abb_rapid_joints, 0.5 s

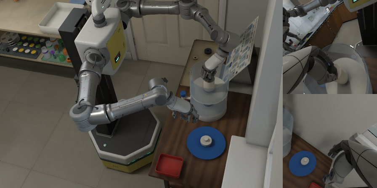R joints 69 90 -55 102 -97 66 -147, 608 -380 1099, 0 0 -100, 100 1 0, 67, tips 12 9 134, 26 92 136, 7 93 136, -11 43 71. L joints 92 26 -68 62 127 -86 -74, 659 -45 1037, 0 1 -100, 64 77 1, 25, tips 15 -29 135, 26 -71 136, 7 -70 135, -11 -43 67. Torso joints 700. Base. Camera 865 -1249 2382, -30 57 -76, 94 32 -13
T_ROB_R: MoveAbsJ [69.0,90.1,-54.6,102.5,-97.1,65.7,-146.9], vmax, fine, tool0;
T_ROB_R: g_MoveTo 67.4;
T_ROB_R: Set_thumb [11.8,9.1,134.0];
T_ROB_R: Set_index [25.8,92.3,135.6];
T_ROB_R: Set_middle [7.3,93.2,135.6];
T_ROB_R: Set_ring [-10.9,43.5,70.9];
T_ROB_L: MoveAbsJ [92.4,25.9,-68.5,62.2,127.0,-86.4,-74.0], vmax, fine, tool0;
T_ROB_L: g_MoveTo 24.8;
T_ROB_L: Set_thumb [15.0,-29.4,134.5];
T_ROB_L: Set_index [26.2,-71.0,135.5];
T_ROB_L: Set_middle [7.3,-69.8,135.5];
T_ROB_L: Set_ring [-11.1,-43.1,66.8];
Set_torso [700.1];
Set_base [0.0,0.0,0.0];

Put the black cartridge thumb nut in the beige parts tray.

T_ROB_R: MoveAbsJ [68.9,90.1,-54.6,102.3,-96.9,65.6,-147.2], vmax, fine, tool0;
T_ROB_R: g_MoveTo 67.6;
T_ROB_R: Set_thumb [11.6,9.2,134.0];
T_ROB_R: Set_index [25.8,92.5,135.6];
T_ROB_R: Set_middle [7.2,93.3,135.6];
T_ROB_R: Set_ring [-11.0,43.6,70.7];
T_ROB_L: MoveAbsJ [102.6,42.2,-93.1,97.6,105.6,-37.6,1.2], vmax, fine, tool0;
T_ROB_L: g_MoveTo 9.7;
T_ROB_L: Set_thumb [16.1,-43.1,130.4];
T_ROB_L: Set_index [24.8,-65.6,134.0];
T_ROB_L: Set_middle [6.3,-63.4,133.0];
T_ROB_L: Set_ring [-11.1,-44.6,61.9];
Set_base [0.0,-0.1,-0.1];
